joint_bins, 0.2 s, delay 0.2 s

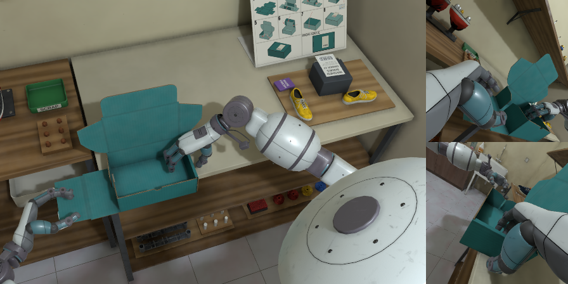R joints 67 27 -47 91 81 -68 -46, 711 24 846, 1 19 -98, 8 98 19, 68, tips 21 16 153, 30 108 154, 6 100 154. L joints 26 30 16 85 114 -65 -3, 661 390 870, 9 -99 -12, -99 -8 -11, 51, tips 22 -26 153, 30 -98 155, 6 -96 154. Torso joints 465. Base. Camera -12 283 1995, 54 -26 -80, -35 -94 7

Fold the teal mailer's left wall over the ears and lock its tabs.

133 125 121 126 119 122 136 146 128 128 128 128 126 128 128 128 128 115 127 138 132 123 137 125 129 128 128 128 128 128 128 128 128 128 128 128 128 128
